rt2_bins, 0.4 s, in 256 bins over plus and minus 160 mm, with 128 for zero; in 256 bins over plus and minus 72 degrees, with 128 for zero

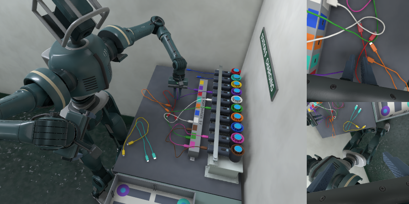R 355 -313 470, -28 52 -80, 14 -81 -57, 110. L 353 350 101, 8 -17 -98, -93 -37 -1, 15. Base. Camera 753 -563 1012, -38 61 -69, 85 52 -1

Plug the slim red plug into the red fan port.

0 128 128 128 128 128 128 0 120 137 92 128 128 125 220 128 128 128
